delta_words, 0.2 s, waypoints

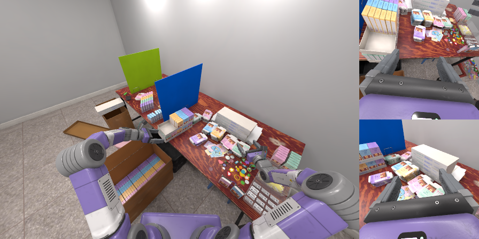R 436 661 447, -4 25 97, 98 -18 9, 94. L -139 649 504, 76 54 36, 48 -10 -87, 94. Camera 895, 0 70 72, 100 0 0

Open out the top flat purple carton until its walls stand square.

R left 34 down 4 away 41 tipnear 3 cw 5 L right 1 down 34 away 33 cw 1 tipleft 9
